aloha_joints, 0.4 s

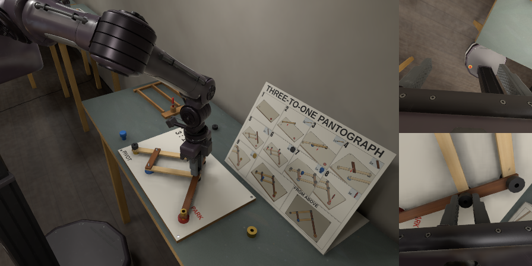R joints 22 91 -61 99 -51 -4 -4, 305 -501 57, 0 0 -100, 98 18 0, 22. L joints -29 130 34 116 -72 29 142, 429 291 355, 0 0 -100, 0 -100 0, 110. Torso joints 889. Base. Camera -227 -935 704, 63 50 -60, 61 -79 -1
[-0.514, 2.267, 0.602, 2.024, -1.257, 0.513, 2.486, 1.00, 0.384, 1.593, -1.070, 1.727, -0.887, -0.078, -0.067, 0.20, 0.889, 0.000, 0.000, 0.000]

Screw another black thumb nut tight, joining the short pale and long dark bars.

[-0.514, 2.267, 0.602, 2.023, -1.257, 0.513, 2.487, 1.00, 0.373, 1.591, -1.060, 1.723, -0.886, -0.075, 0.809, 0.14, 0.889, 0.000, 0.000, 0.000]
